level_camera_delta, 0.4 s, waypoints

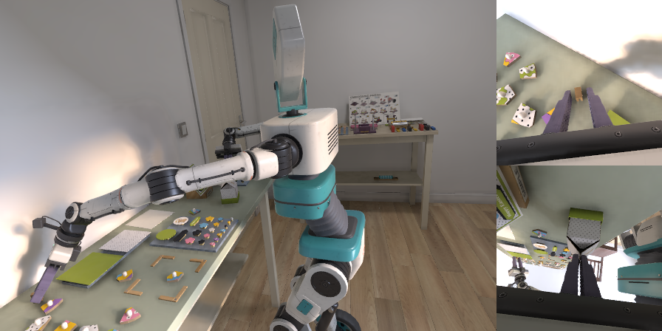R -150 407 1239, -7 57 -82, 100 0 -9, 5. L -669 505 655, -57 78 -26, -42 0 91, 32. Base. Camera 1377, -4 29 96, 99 12 0

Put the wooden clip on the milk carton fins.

R500500499500500500502 L500498498500500500478 B500500500
